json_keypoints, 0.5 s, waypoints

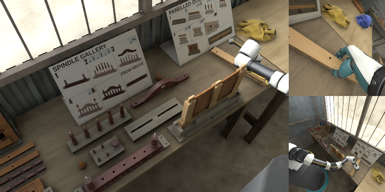R 300 -724 29, 2 7 -100, -30 -95 -7, 39, tips 15 18 124, 23 72 125, 6 72 125, -10 40 63, -21 39 57. Base. Camera 357 319 1051, 26 -51 -82, -89 -45 0
{"arm": {"points": [297.6, -731.8, 148.5, 308.6, -695.9, 30.7, 290.6, -752.0, 26.8], "thumb": [15.0, 18.3, 124.2], "index": [23.3, 72.5, 125.4], "middle": [5.8, 72.4, 125.1], "ring": [-9.5, 40.0, 63.1], "little": [-20.8, 39.1, 56.8]}, "base": [0.0, 0.0, 0.000]}

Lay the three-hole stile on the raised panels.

{"arm": {"points": [259.8, -741.4, 219.1, 269.6, -747.2, 97.6, 252.4, -787.1, 106.2], "thumb": [17.9, 52.4, 113.3], "index": [21.6, 54.4, 120.3], "middle": [5.3, 55.3, 119.1], "ring": [-9.4, 40.0, 57.6], "little": [-21.0, 40.4, 52.8]}, "base": [-0.1, -0.5, 0.001]}
